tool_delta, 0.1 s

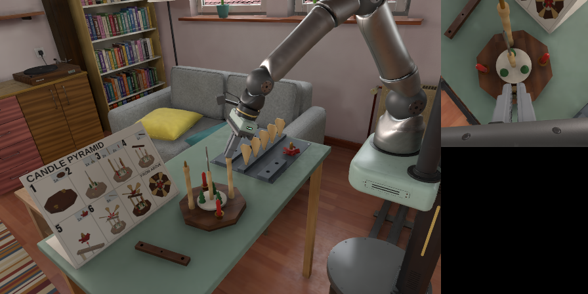R -9 457 795, -44 89 -12, -25 0 97, 6. Base. Camera 642, -4 48 88, 100 7 0

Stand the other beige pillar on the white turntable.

R500500499500499500494 B500500500
